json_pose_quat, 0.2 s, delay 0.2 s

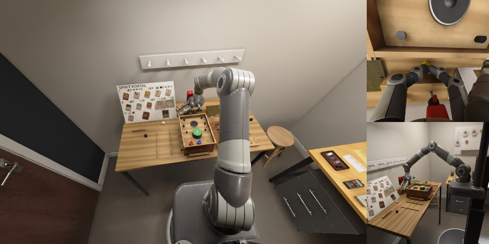R 710 6 79, 0 12 -99, -6 99 12, 0, tips 0 -11 175, 30 126 156, 0 11 178, -30 126 156. Base. Head -5 50. Camera 16 150 823, 63 -6 -77, -9 -100 0
{"arm": {"position": [0.710, 0.006, 0.079], "rotation": [0.000, 0.031, -0.998, -0.060], "gripper": 0.000, "thumb": [0.000, -0.011, 0.175], "index": [0.030, 0.126, 0.156], "middle": [0.000, 0.011, 0.178], "ring": [-0.030, 0.126, 0.156]}, "base": [0.000, 0.000, 0.000], "head": [-0.093, 0.881]}

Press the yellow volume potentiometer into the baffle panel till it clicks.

{"arm": {"position": [0.696, -0.003, 0.149], "rotation": [-0.004, 0.029, -0.998, -0.058], "thumb": [0.000, 0.024, 0.152], "middle": [0.000, -0.044, 0.135], "ring": [-0.030, 0.127, 0.155]}, "head": [-0.094, 0.881]}
